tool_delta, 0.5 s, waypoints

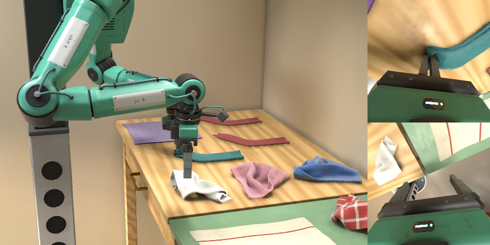R 9 536 1339, -2 100 0, 1 0 -100, 110. L -11 680 1862, 12 99 -10, 76 -16 -62, 6. Base. Camera 846, 0 30 95, 100 0 0

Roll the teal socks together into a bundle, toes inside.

R500500500 L499513480525500500499 B500500500
